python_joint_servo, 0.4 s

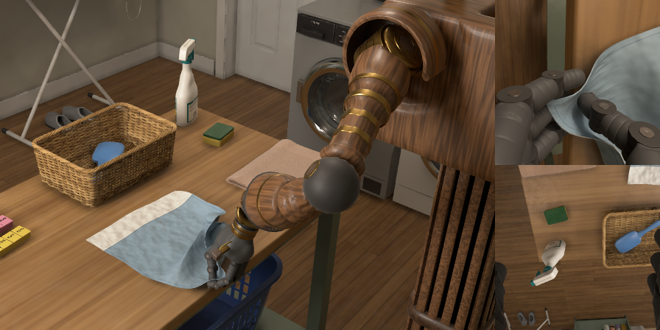R joints 110 -22 2 8 -111 -66, 672 32 568, 0 0 -100, 0 100 0, 126, tips 0 -75 145, 23 74 147, 0 74 147, -23 74 147. L joints -50 68 119 19 -51 -131, 298 486 27, 31 20 -93, 95 -3 31, 1, tips 0 9 145, 23 -3 146, 0 -10 149, -23 -1 145. Torso joints 910. Camera -537 1539 1129, 51 -70 -51, -79 -61 5
right.servo_j([1.928, -0.392, 0.038, 0.144, -1.938, -1.148])
right.gripper.move(0.126)
right.move_thumb(0.000, -0.075, 0.145)
right.move_index(0.023, 0.074, 0.147)
right.move_middle(0.000, 0.074, 0.147)
right.move_ring(-0.023, 0.074, 0.147)
left.servo_j([-0.877, 1.179, 2.082, 0.335, -0.884, -2.295])
left.gripper.move(0.001)
left.move_thumb(0.000, 0.009, 0.145)
left.move_index(0.023, -0.003, 0.146)
left.move_middle(0.000, -0.010, 0.149)
left.move_ring(-0.023, -0.001, 0.145)
torso.move(0.910)

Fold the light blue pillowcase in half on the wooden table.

right.servo_j([1.926, -0.392, 0.042, 0.143, -1.940, -1.148])
left.servo_j([-0.890, 1.169, 2.077, 0.308, -0.867, -2.293])
left.gripper.move(0.005)
left.move_thumb(0.000, 0.012, 0.145)
left.move_index(0.023, -0.010, 0.146)
left.move_middle(0.000, -0.011, 0.147)
left.move_ring(-0.023, -0.010, 0.146)
